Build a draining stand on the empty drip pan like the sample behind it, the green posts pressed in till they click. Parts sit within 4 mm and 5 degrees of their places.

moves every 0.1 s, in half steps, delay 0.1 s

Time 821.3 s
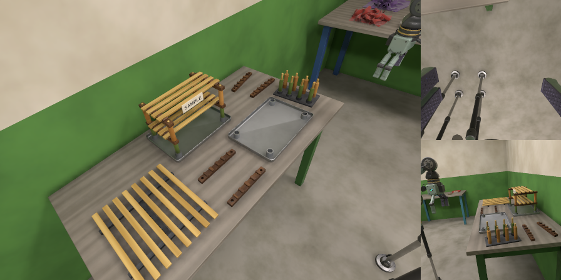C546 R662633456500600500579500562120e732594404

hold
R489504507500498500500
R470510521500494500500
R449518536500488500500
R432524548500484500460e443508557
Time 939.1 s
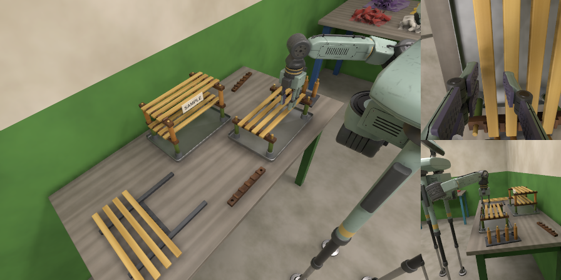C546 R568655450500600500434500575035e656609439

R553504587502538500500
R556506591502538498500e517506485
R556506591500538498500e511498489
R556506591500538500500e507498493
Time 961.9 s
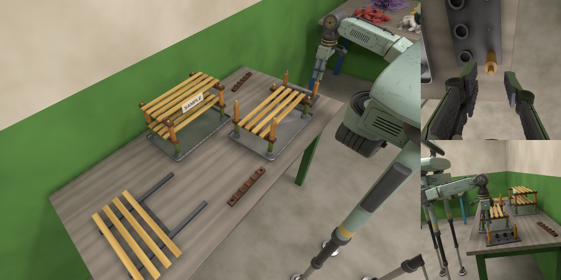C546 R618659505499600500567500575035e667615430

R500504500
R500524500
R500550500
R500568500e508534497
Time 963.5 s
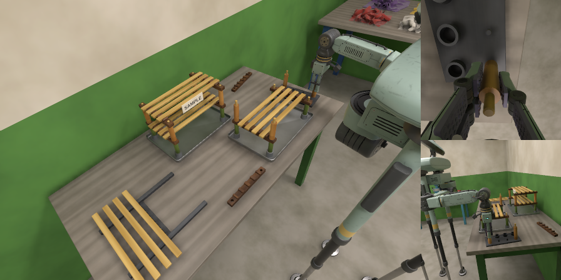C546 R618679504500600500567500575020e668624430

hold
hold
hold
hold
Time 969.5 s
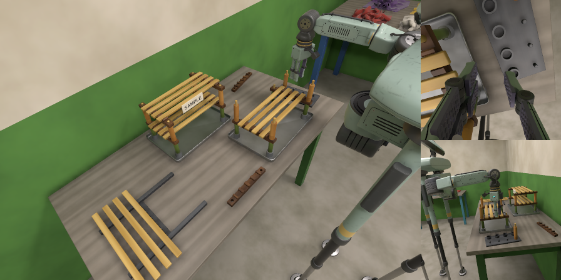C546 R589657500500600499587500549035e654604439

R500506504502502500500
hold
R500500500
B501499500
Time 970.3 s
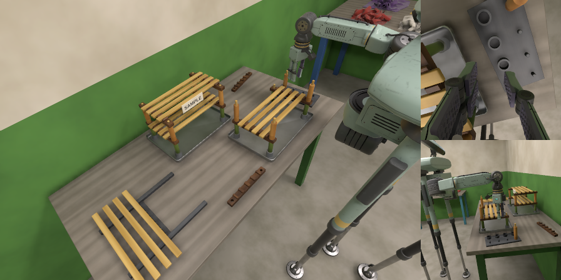C546 R588658505500600501588500547035e654604443

B542474501
B537477500
B527483500
B512493500
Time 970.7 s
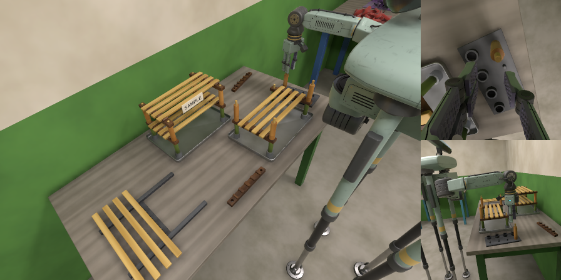C546 R585659528500600500588500547035e651604467

hold
hold
hold
hold
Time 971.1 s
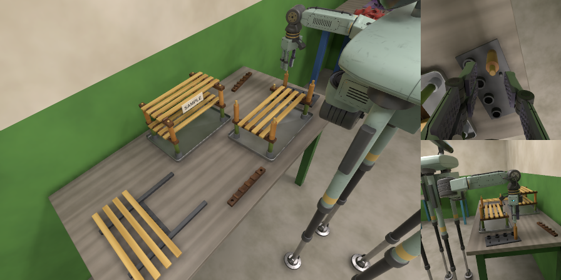C546 R584659529500600500588500547035e650604468

hold
hold
R502526500
R502552502
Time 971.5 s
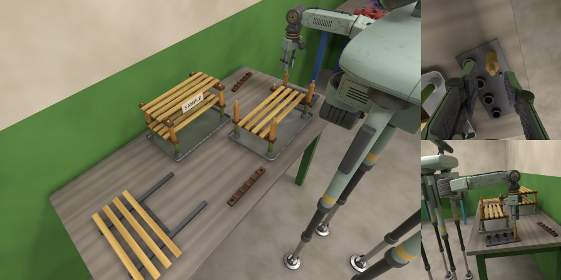C546 R585660530500600500588500547035e650604468

R502570500
R500572500e506528503
R500562500
R500540500
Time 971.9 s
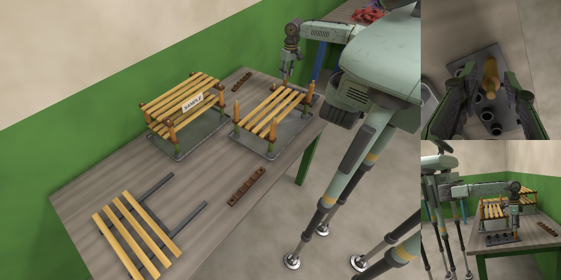C546 R585674530500600500588500547035e652611469

R500520498
hold
R500500500
R500500502500500500465
hold
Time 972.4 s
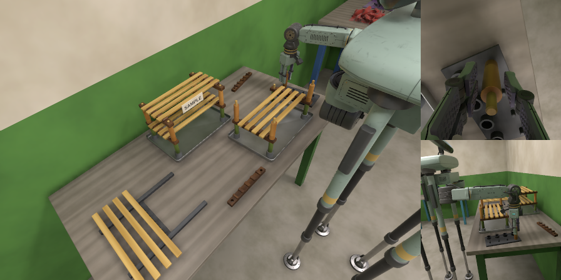C546 R585678530500600500588500547035e652614469

hold
hold
hold
hold
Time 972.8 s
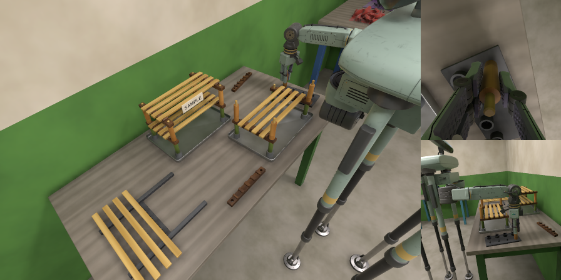C546 R585678530500600500588500547021e652614469

hold
hold
hold
hold
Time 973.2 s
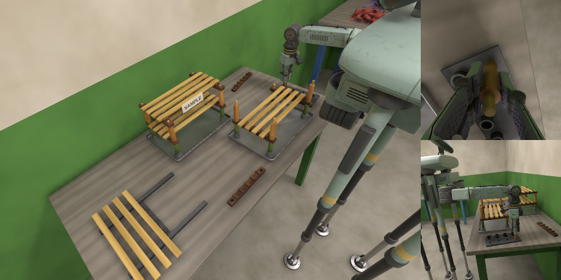C546 R585678530500600500588500547020e652614469

R500476500
R498450496
R488432481500506500500e497462494
R475424464500512500500e495452492
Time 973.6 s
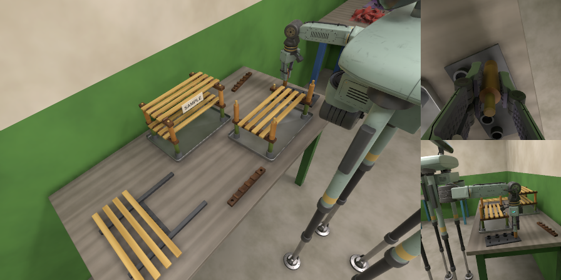C546 R585673530500600500588500547020e652612469

R461426446500518500500e493454491
R450434431498522500500e491454491
R446442427498522500500e487452491
R446446425498522500500e486462495
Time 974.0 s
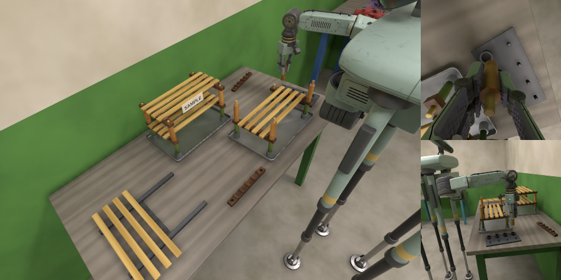C546 R577657518500600501593500536020e651601466

R448450427498522500500e485490507
R453456438498520500500e485494509
R462466451498516502500
R471474461498514502500
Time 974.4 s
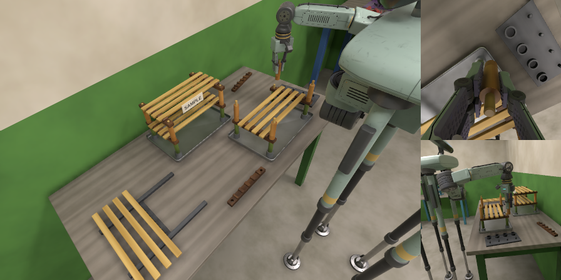C546 R566646503500600501598500520020e648596466

R484486477
R495496494500502500500
hold
hold
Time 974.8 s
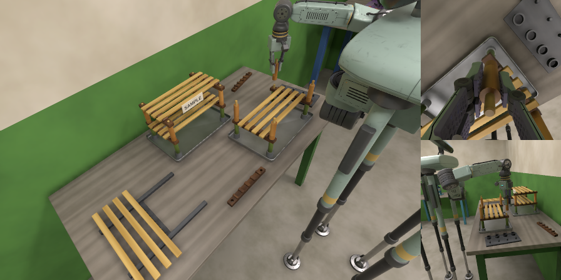C546 R562643498500600500599500514020e646593466

R500500500
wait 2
R501508492
R501518484500500502500
R501520486
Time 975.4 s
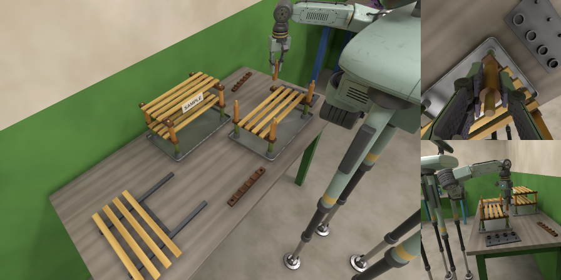C546 R562643497500600500599500514020e646593466

R501518494
R500518498
R500518500
R500520500
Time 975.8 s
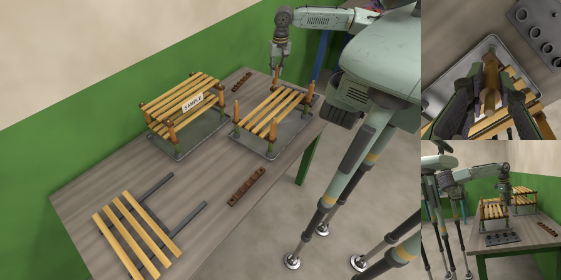C546 R562648495499600500599501514020e648596466

R500524500e502504500
R500522500
R500516500
hold
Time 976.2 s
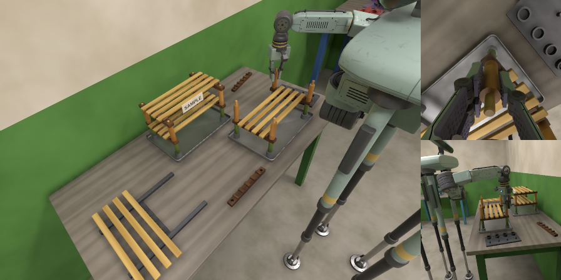C546 R562653495499600500599501514020e648597467

R500502500
hold
hold
R500502500500500500511
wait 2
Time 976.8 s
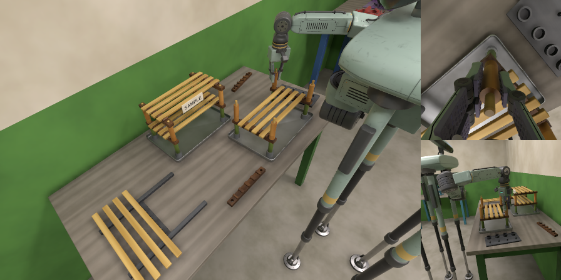C546 R562653495499600500599501514020e648598467

hold
R500500500
hold
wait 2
R500478500
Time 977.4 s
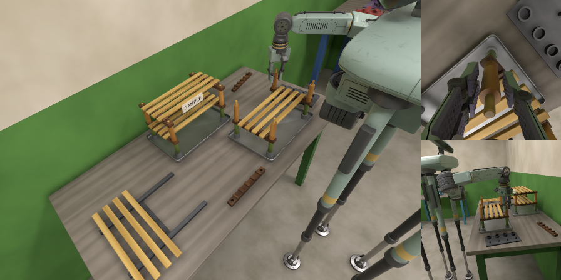C546 R562654495499600500599501514031e648598467

R500452500500500498508
R502430500
R497420506500502498500e485462493
R481434528498510500500e465462505
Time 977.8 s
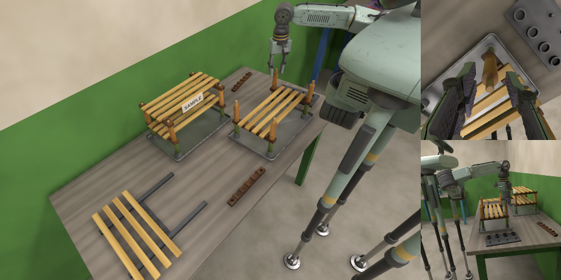C546 R562640496500600500599500513039e646592465

R465462555498520500500e449494532
R458508573500526500500e444528549
R453542578500528500500
R453558576502528500500
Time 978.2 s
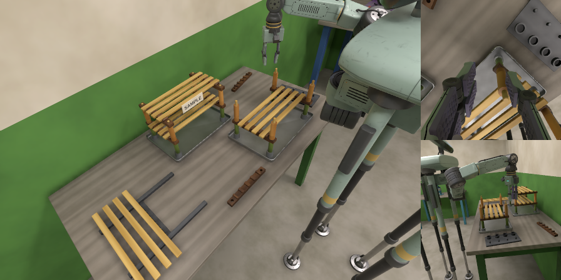C546 R553639510500600499600500496039e634594474

R456560572502528500500
R455564574502528500500e441524533
R455568574502526500500
R456568572502526500500
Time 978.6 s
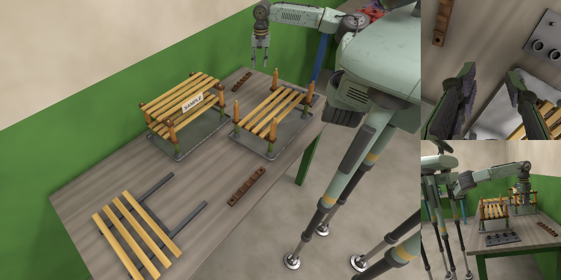C546 R544651524500600499597500478039e625599480

R456568572502528500500
R456568572504528500500
R456568572504526500500e426536520
R460562567502522500500e427534514
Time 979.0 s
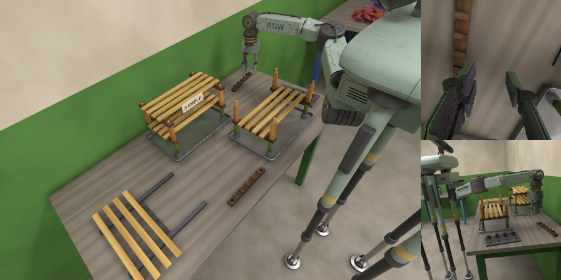C546 R535665540500600499591499458039e610608486

R465554559502522500500e429534510
R472544548502518500500
R479534536504512500500
R488520519504506500500
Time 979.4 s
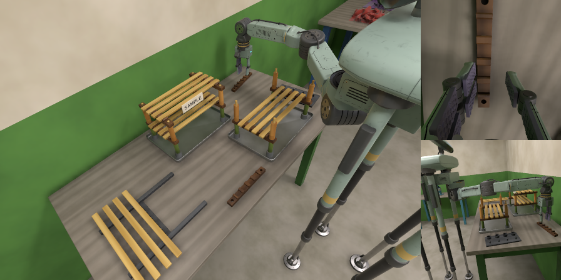C546 R528675551500600498584499446039e593615489

hold
hold
hold
R500524502
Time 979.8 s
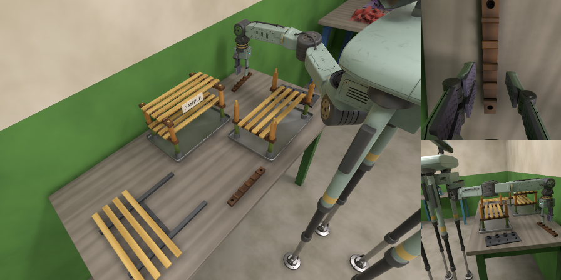C546 R527677553500600500583500444039e591616489

R500548504
R500556502
R500550500
R500536498
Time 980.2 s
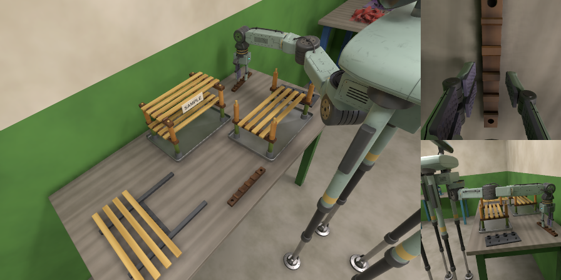C546 R527686553500600500583500444039e591621489

R500524500
hold
hold
R500500500500500500461
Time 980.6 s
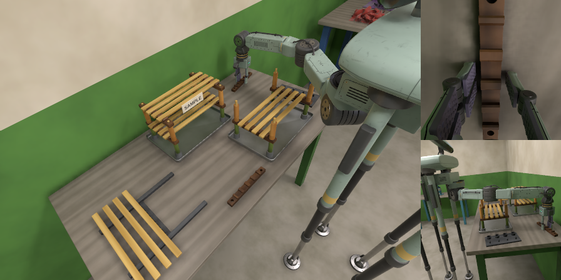C546 R527691553500600500583500444039e591624489

hold
hold
hold
hold
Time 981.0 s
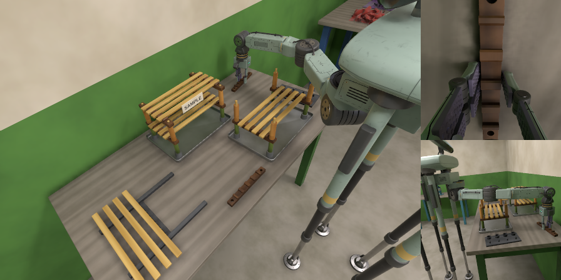C546 R527691553500600500583500444025e591624489

hold
hold
hold
hold
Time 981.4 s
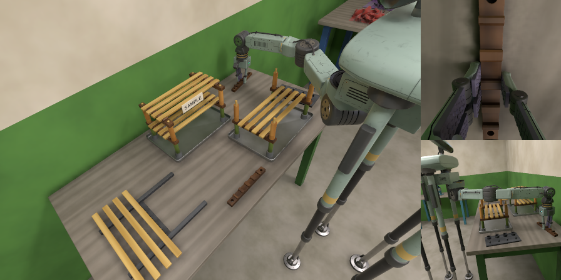C546 R527691553500600500583500444023e591624489

hold
R500478500e498484500
R502452498e500470500
R509430489500494500500e518460498
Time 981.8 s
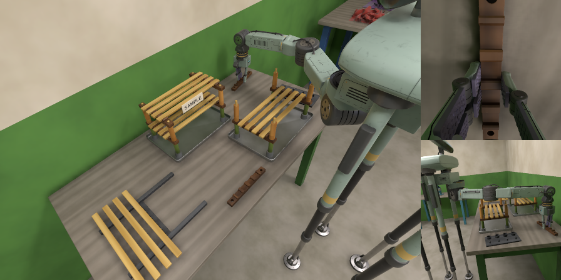C546 R527686553500600500583500444023e591621489

R516420475500486500500e539454495
R526418458500478500500e555452495
R531420446498472500500e563452489
R535420443498470500500e564452485
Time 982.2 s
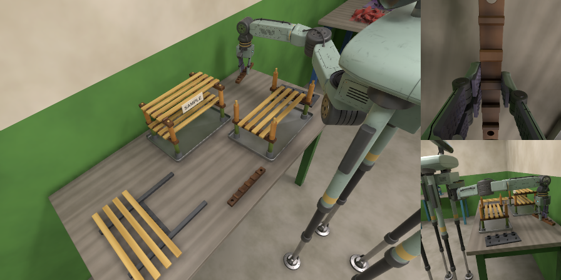C546 R532668545500600501591500458023e603610488

R537418441498468500500e564454481
R537420439498468500500e558456479
R535420439498468500500e552458476
R538420437498466500500e552460474
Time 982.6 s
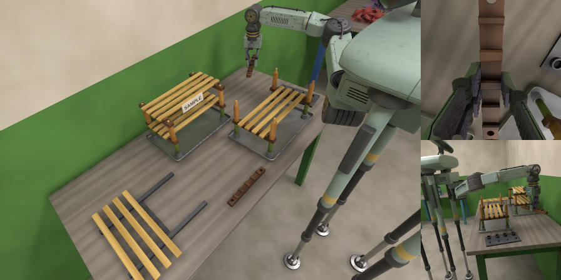C546 R540651532500600501598501481023e616600483

R540426435498466500500e553464472
R542434433498464500500e551470472
R542446431498464500500e551480472
R542458431498464500500e551486472
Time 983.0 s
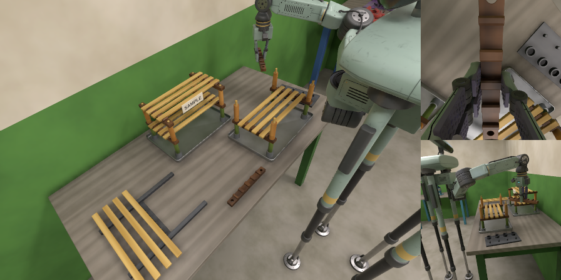C546 R549636517499600501600501507023e629594476

R542470431498464500500e550494474
R542480431498464500500e550500474
R542488429498462500500e550506474
R542494431498462500500e550514474
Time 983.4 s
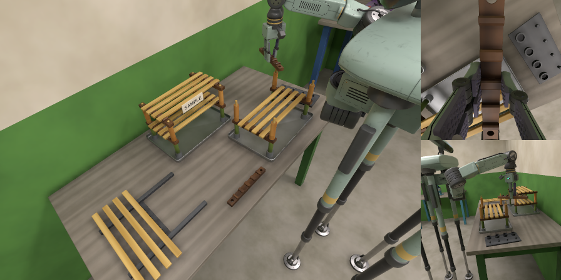C546 R557632504500600501595500531023e638593471

R542498431498462500500e548518476
R542502431498464498500e546520476
R540504431498464500500e544524476
R540502437498466500500e543514470
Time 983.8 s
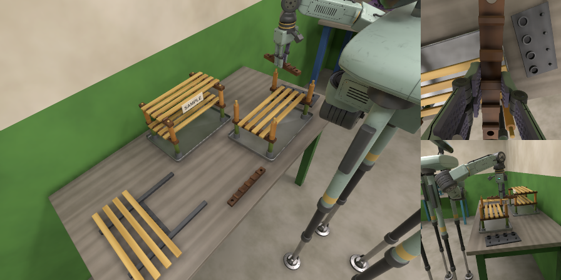C546 R567632488500600501583499556023e649596465

R535500445496470500500e540492459
R526502454498476500500e531490465
R519502468498482500500e520504482
R512500483498490500500
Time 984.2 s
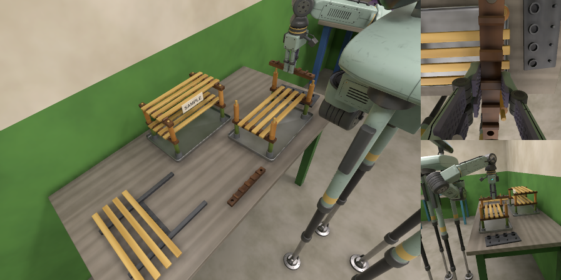C546 R574632476500600501568500573023e659597457

hold
R500500500
hold
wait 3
R509504511
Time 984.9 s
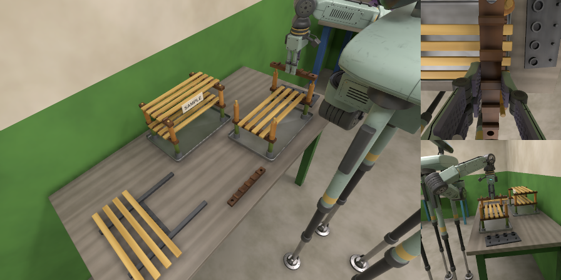C546 R574632476500600500568500574023e659597457

R518508520500498500500
R518512520e513506489
R513514513e511496485
R505514506e507488485
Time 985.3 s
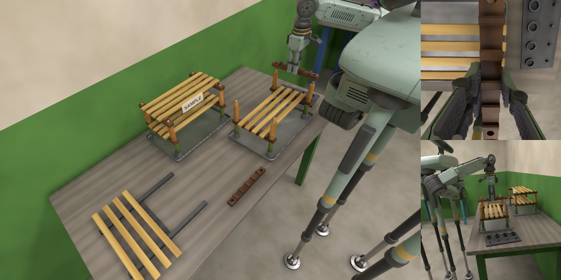C546 R578634479500600500567500574023e661599455

R502514502e507488487
R500516500e505494492
R500518500
R500520500
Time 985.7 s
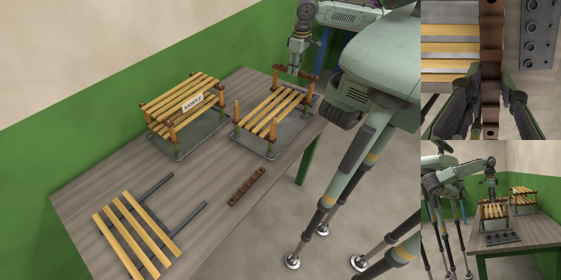C546 R578637480500600500567500574023e662597453

R500520500
R500518500
R500516500
hold
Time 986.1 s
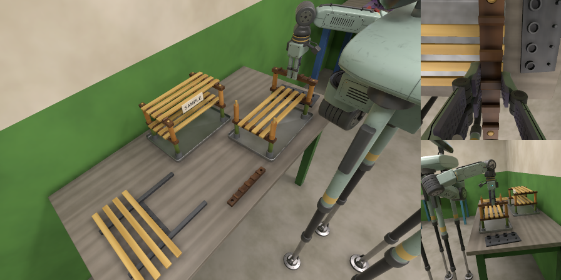C546 R578642480500600500567500574023e663600454

hold
R500502500
hold
R500502500500500500510
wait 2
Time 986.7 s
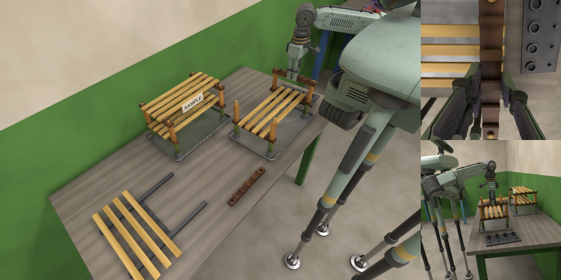C546 R578643480500600500567500574024e663600454

hold
hold
hold
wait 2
R500478500
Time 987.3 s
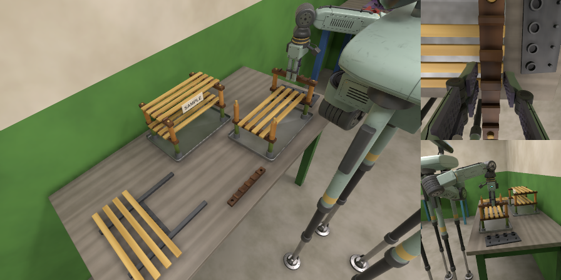C546 R578643480500600500567500574033e663600454

R496456498500498500506e492476497
R471452487500490500500e475468512
R444464475500480500500e457470530
R421488463500472500500e442476545
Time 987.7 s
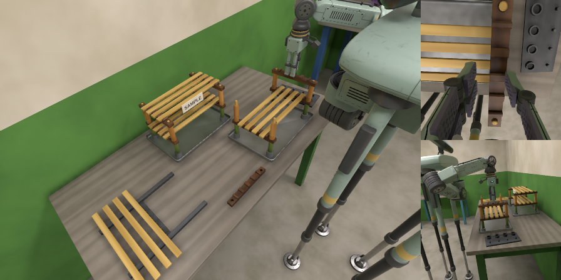C546 R574634478500600500563500578039e660596455

R408506452500466500500e431482554
R406520446500464500500e425488556
R409526442500466502500e421490551
R415530438498466502500e417498551
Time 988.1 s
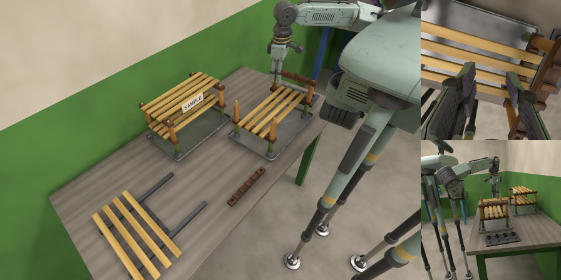C546 R552637466500600501539499592039e641590468

R418532433498464500500e404522562
R420534427500466502500e399526557
R426534425500466502500e402510540
R435532420500466502500e403506530
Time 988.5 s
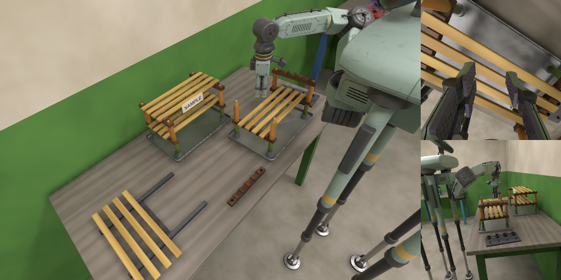C546 R536643452500600500517500599039e625593478

R439532414500466502500e391530533
R444532409500466502500
R450534405498466500500
R460532402500466500500
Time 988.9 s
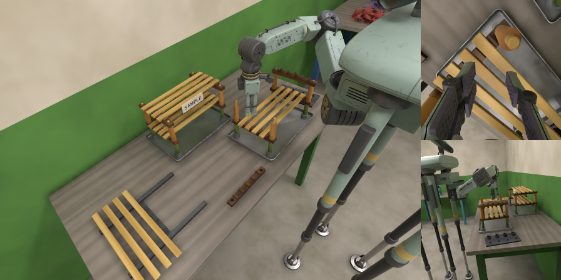C546 R523650433500600500491500600039e601596484

R467532401500466502500
R473534399498466502500e399498481
R479534398498466502500e398504475
R487536398498466500500e388534476
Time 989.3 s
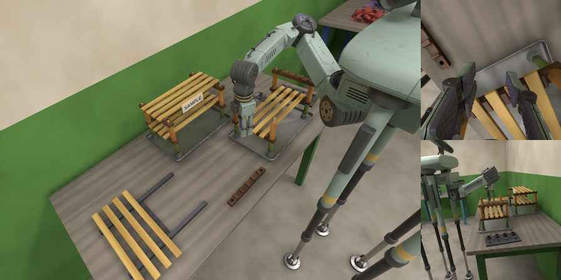C546 R516659408500600500462500593039e571596480

R493542399498466500500e386542468
R497546401500468502500
R502546404500470502500
R506544412498472500500
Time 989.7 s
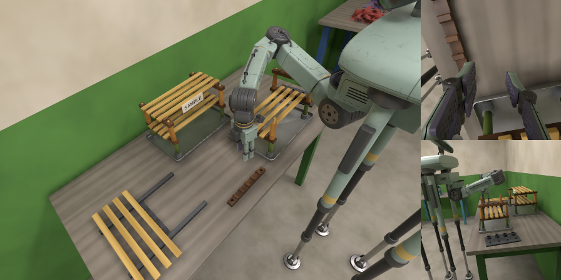C546 R515667389500600501443499582039e552602473

R507542422498474500500
R507534438498480502500
R508526455498486502500
R504514476500492500500
